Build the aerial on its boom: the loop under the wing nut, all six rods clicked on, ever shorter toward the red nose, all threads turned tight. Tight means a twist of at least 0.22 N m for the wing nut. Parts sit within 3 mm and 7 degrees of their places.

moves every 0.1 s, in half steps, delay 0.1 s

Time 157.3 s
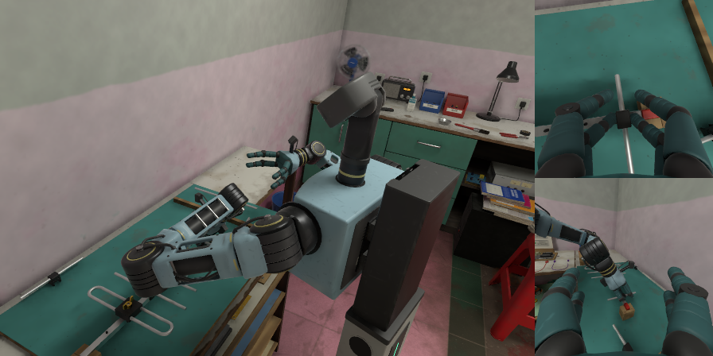C528 R504629509421507439439489578112t519434631i519566631m481566631r481434631e616657531 L459677484455583531558501582026t519522631i519479631m481484631r481516630e445637401

Lm500497500r500502500
Lt500501500r500502500
Lm500499500
L501488497502490499500
L501464497503474501500m500499500r500501500e494476532
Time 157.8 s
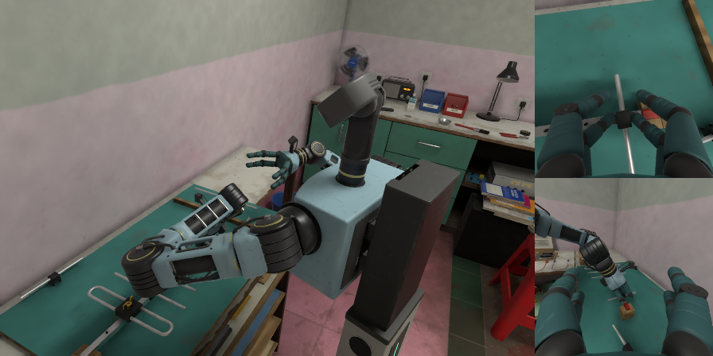C528 R504629509421507439439489578112t519434631i519566631m481566631r481434631e616657531 L459677484454583531558501582030t519523631i519477631m481481631r481518631e445637401

L495456484503468501500m500496500r500504500e491470524
L485468464e490468492
L481492458r500504500
L487512468500496500500t500501500
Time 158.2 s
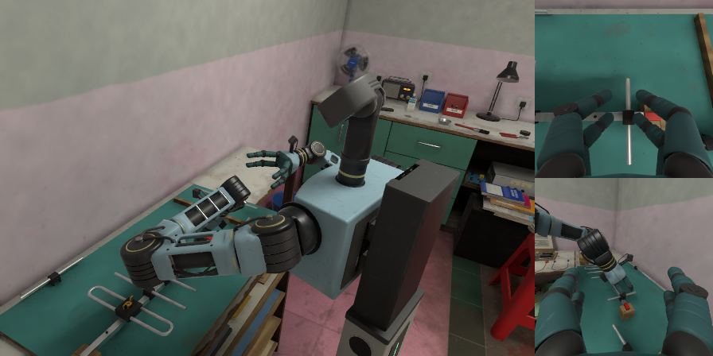C528 R504629509421507439439489578112t519434631i519566631m481566631r481434631e616657531 L457671480450583525545500589030t519523631i519477631m481478631r481521631e444634403

L496524486
L501526497
L501524502
Lr500502502
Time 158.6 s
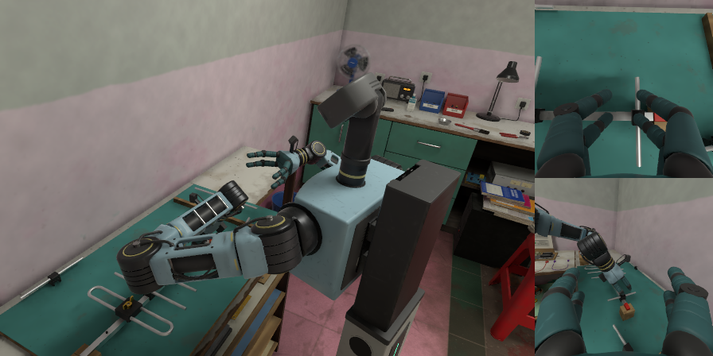C528 R504629509421507439439489578112t519434631i519566631m481566631r481434631e616657532 L456673478450583525544499590031t519524631i519477631m481477631r481521629e444633399

L498510497r500504503
L500488496
L504478507r500505504
L514480531r500505503
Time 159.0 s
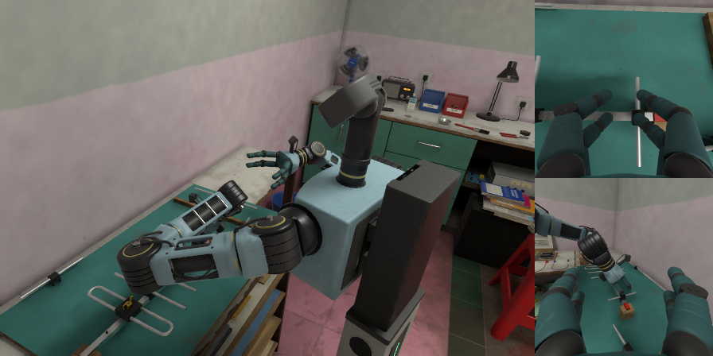C528 R504630509421507439439489578112t519434631i519566631m481566631r481434631e616657532 L456673478451583525544499590031t519524631i519477631m481477631r481523631e444633399

L521494539r500501500e502490553
L517514527r500499499e501488537
L506526510e500496512
L502532499e501506497
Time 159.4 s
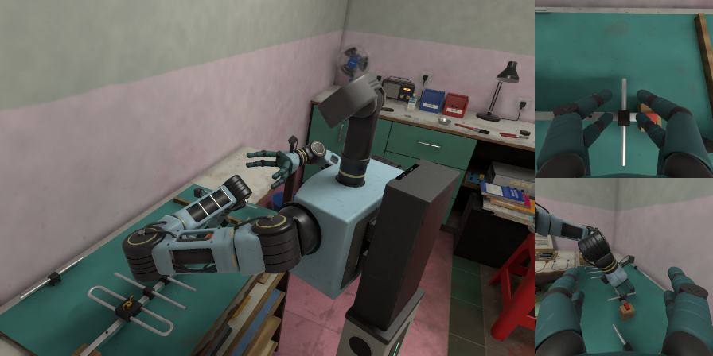C528 R504629509421507439439489578112t519434631i519566631m481566631r481434631e616657531 L458673483450583524544500590031t519524631i519477631m481477631r481525632e444632406

L500528496e501508494
hold
hold
hold
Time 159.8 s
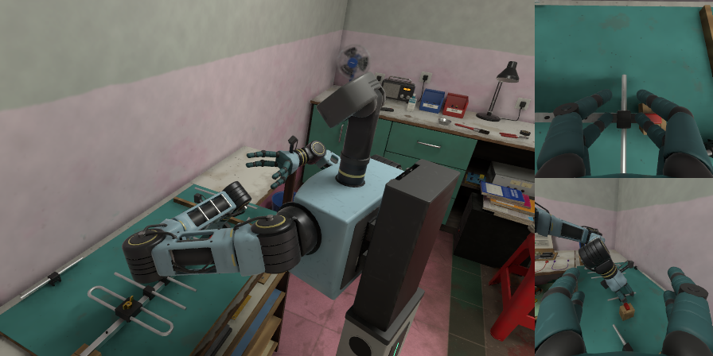C528 R504629509421507439439489578112t519434631i519566631m481566631r481434631e616657531 L458677483450583524544500590031t519524631i519477631m481477631r481524631e444633406

hold
Lm500509500r500491501
Lm500514497r500485497
Lm500514497r500485496
Lm500515495r500484494
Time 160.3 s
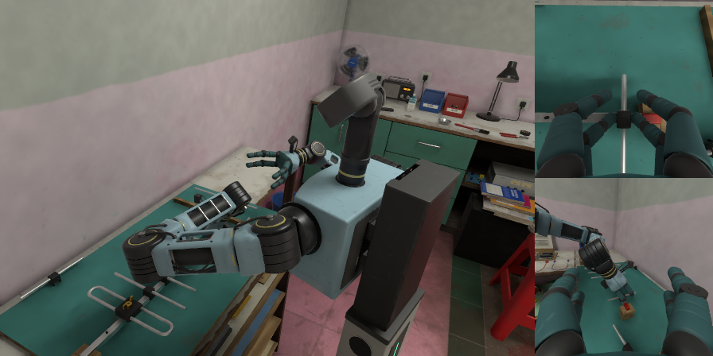C528 R504629509421507439439489578112t519434631i519566631m481566631r481434631e616657531 L458677483450583525544500590031t519524631i519477631m481484631r481516631e444633406

Lm500516494r500483493
Lm500516493
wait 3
L501494497
L501490497
hold
hold
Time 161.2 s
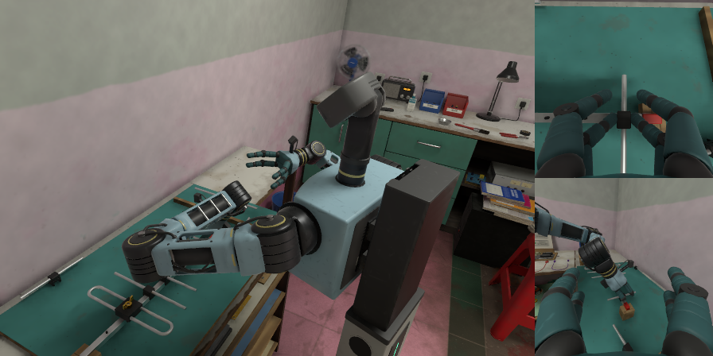C528 R504629509421507439439489578112t519434631i519566631m481566631r481434631e616657531 L458676483450583525544500590031t519524631i519477631m481485630r481516631e444633405

L502498499
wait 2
R507494512501508497500 L502500499m500508497r500492497
R515490528501516494500 L501504497m500499500r500499500
R528484558504532491500 L501506497t500502500i500498500m500498500r500502500
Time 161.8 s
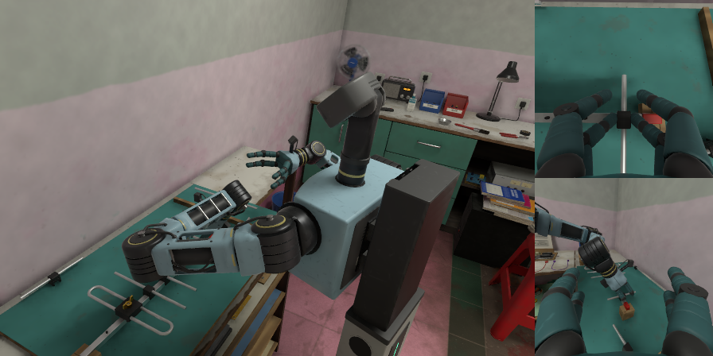C528 R504629510420508440440489579112t519434631i519566631m481566631r481434631e617657531 L458676483450583525544500590031t519524631i519477631m481485630r481516631e444632406

R540484584505546485500 Lt500503500i500497500m500497500r500503500
R547486607506558482500 L502496499t500501500i500498500
R551488621504564479500 L498488497
R551492628501568478500 L483476492501494502500m500494500r500507500
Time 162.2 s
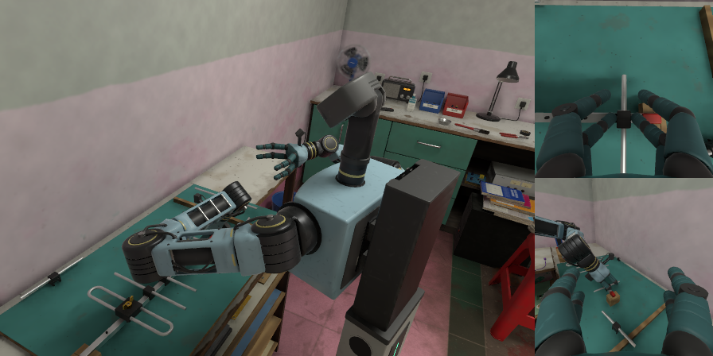C528 R510627524409515461459491591112t519434631i519566631m481566631r481434631e627650529 L458677483450583525544500590035t519526631i519475631m481482630r481518631e444633405

R550494631498568478500 L462466481503486501500
R551496626496570479500 L428466467504470502500m500495500
R554496622496570479500 L393470453507458503500m500497500
R554496619495570480500 L367482441508448505500
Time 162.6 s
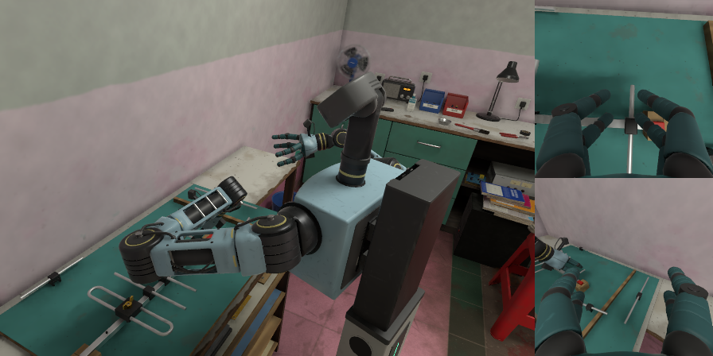C528 R518627547404528498497495600112t519434631i519566631m481566631r481434631e635646525 L452672481448583522537499593034t519525631i519475631m481477631r481524631e443630402

R554496619490570480500 L354488435508442505500
R553496620488568481500 L350494432508440505500
R551496617488566484500 L349496433507438507500
R544496607489558486500 L348498432505438509500
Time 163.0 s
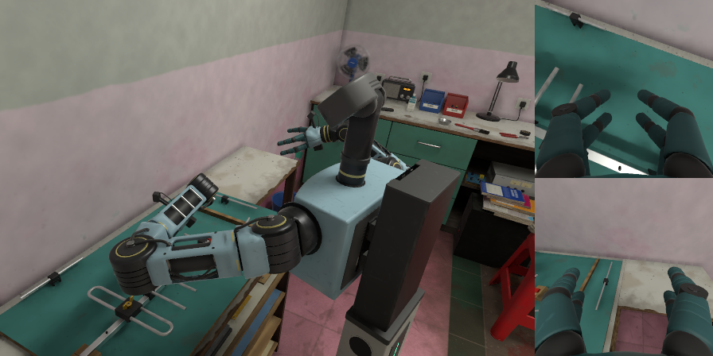C528 R527627569415540534536498593112t519434631i519566631m481566631r481434631e637642526 L428670470442581507505495600034t519525631i519475631m481475631r481525631e443628392

R538498589489550490500 L348500432505438509500
R528498565493536493500 L348500432506438510500
R519498542495526496500 L349500433505438511500
R511498521 L351500434503440512500
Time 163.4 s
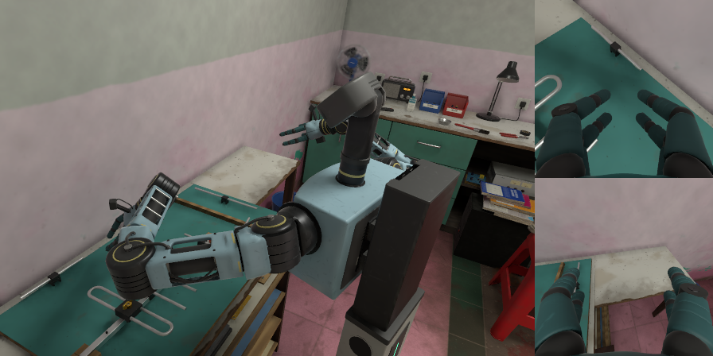C528 R534626586431548554562500579112t519434631i519566631m481566631r481434631e635635531 L401670458440579487468491594034t519525631i519475631m481475631r481525631e443627389

L358502437502442511500
L374506444502448511500
L393510453502456511500
L422516466501468509500
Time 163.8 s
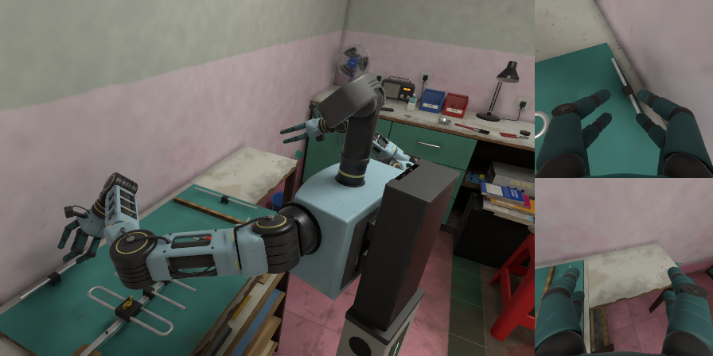C528 R535626589435550557566500575112t519434631i519566631m481566631r481434631e635633532 L376670446445576467437488577034t519525631i519475631m481475631r481525631e442626396

L449522478500480507500
L474522488500490504500
L490520495
L496514498
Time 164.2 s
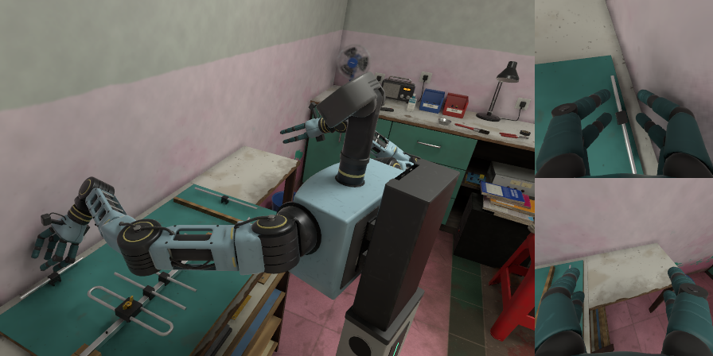C528 R535626589435550558566500575112t519434631i519566631m481566631r481434631e635634532 L365674441448575458426486566034t519525631i519475631m481475631r481525631e443627405

L500510500
hold
hold
L502500499
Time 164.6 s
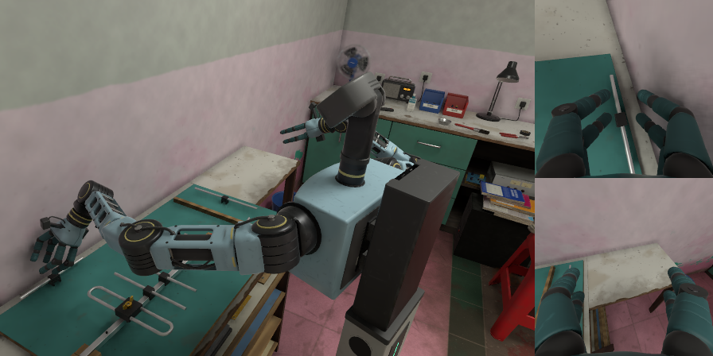C528 R535626589435550558566500575112t519434631i519566631m481566631r481434631e635634532 L364676441448575458426485566034t519525631i519475631m481475631r481525631e443628406

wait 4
R502498496
hold
hold
hold
L502502499t500496500i500504500m500503500r500496500
L502506499t500492498i500511497m500511498r500488497
L502510499t500497500i500503500m500503500r500497500
